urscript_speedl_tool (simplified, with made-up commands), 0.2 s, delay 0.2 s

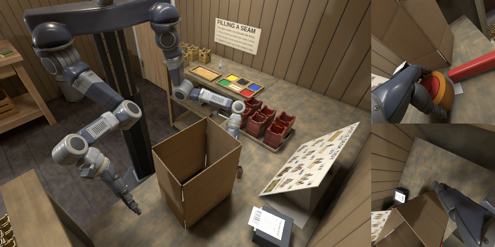R -143 570 359, 88 33 35, -11 85 -52, 30, tips 56 104 74, 27 144 97, 4 153 102, -18 145 98, -39 123 85. L 166 823 669, -8 98 -20, 36 22 91, 96, tips 16 11 123, 22 -108 123, 4 -106 125, -13 -104 121, -28 -100 104. Base. Camera 862, -2 67 74, 100 3 0

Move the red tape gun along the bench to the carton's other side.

right: speedl(in_tool([0.000, 0.000, 0.000, 0.00, 0.00, 0.00]), a=5)
right: rq_move(176)
right: set_thumb([0.000, 0.000, 0.000])
right: set_index([0.000, 0.000, 0.000])
right: set_middle([0.000, 0.000, 0.000])
right: set_ring([0.000, 0.000, 0.000])
right: set_little([0.000, 0.000, 0.000])
left: speedl(in_tool([0.000, -0.022, -0.105, 0.00, 0.00, 0.00]), a=5)
left: rq_move(21)
left: set_thumb([0.000, 0.000, 0.000])
left: set_index([0.000, 0.000, 0.000])
left: set_middle([0.000, 0.000, 0.000])
left: set_ring([0.000, 0.000, 0.000])
left: set_little([0.000, 0.000, 0.000])
set_base([0.000, 0.000, 0.00])
